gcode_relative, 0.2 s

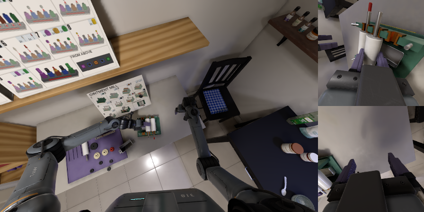R 468 -208 117, 0 0 -100, 0 -100 0, 94. L 387 81 90, 3 -72 -69, -3 69 -72, 39. Base. Camera 216 -3 939, 36 -2 -93, -6 -100 0

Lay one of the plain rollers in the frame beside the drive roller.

T2 G91 G1 X0.0 Y-0.1 Z-1.0 A0.0 B0.0 C0.0 S0.0
